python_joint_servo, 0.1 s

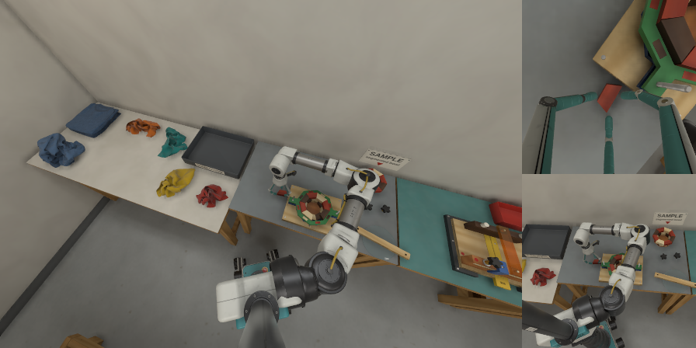R joints 86 51 -97 101 -97 87 75, 472 -222 41, -5 -11 -99, -92 39 0, 52, tips 0 -32 200, 28 16 200, -28 16 200. Torso joints 406. Base. Camera 54 -21 1045, 49 -9 -87, -19 -98 0
arm.servo_j([1.507, 0.883, -1.701, 1.769, -1.696, 1.514, 1.303])
arm.gripper.move(0.052)
arm.move_thumb(0.000, -0.032, 0.200)
arm.move_index(0.028, 0.016, 0.200)
arm.move_middle(-0.028, 0.016, 0.200)
torso.move(0.406)
base.move(0.000, 0.000, 0.000)

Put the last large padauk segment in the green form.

arm.servo_j([1.501, 0.883, -1.704, 1.769, -1.702, 1.506, 1.305])
arm.gripper.move(0.051)
